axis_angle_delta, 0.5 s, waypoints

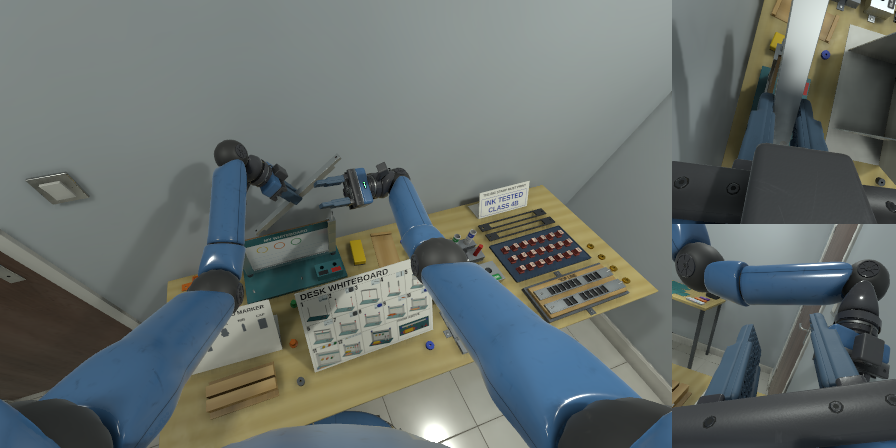R 600 33 492, -39 90 19, 82 25 52, 45. L 691 120 391, 20 -56 -81, -92 -38 4, 20. Base. Head 0 52. Camera 107 0 997, 62 0 -78, 0 -100 0

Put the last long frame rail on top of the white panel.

right position: -0.1 -0.1 0.1
left position: 1.1 0.1 -5.5; rotation: 0.88 0.44 0.18 21.3; gripper: 1.0
base: 0.0 0.0 0.0
head: 0.1 0.1
